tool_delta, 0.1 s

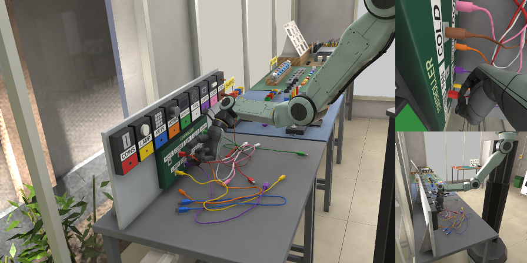R -89 588 1254, -81 6 -58, 11 99 -5, 0, tips 21 45 129, 25 63 129, 8 54 75, -14 52 67. Base. Camera 1550, -3 36 93, 100 8 0

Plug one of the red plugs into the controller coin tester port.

R514496509500500499501t504520488i503483489m500499500r500500500 B500500500
